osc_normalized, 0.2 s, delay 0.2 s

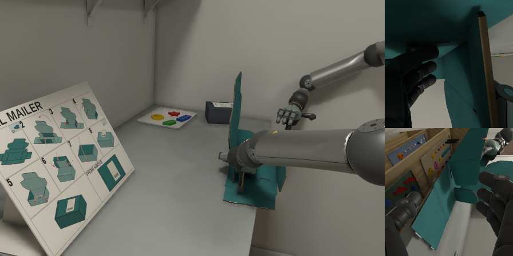R 443 -376 904, 22 90 -37, 9 36 93, 77, tips 0 -48 145, 23 46 147, 0 46 146, -23 46 146. L 582 -47 886, 24 -83 -51, 97 19 16, 36, tips 0 30 145, 23 -22 143, 0 -25 146, -23 -25 146. Base. Camera 494 920 1325, 23 -92 -33, -96 -26 7

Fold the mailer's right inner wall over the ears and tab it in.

[0.135, 0.004, -0.016, 0.000, 0.000, 0.000, -0.21, 0.000, 0.000, 0.000, 0.000, 0.000, 0.000, 0.000, 0.000, 0.000, 0.000, 0.000, 0.000, 0.002, -0.001, -0.001, 0.000, 0.000, 0.000, 0.47, 0.000, 0.000, 0.000, 0.000, 0.000, 0.000, 0.000, 0.000, 0.000, 0.000, 0.000, 0.000, 0.000, 0.000, 0.000]
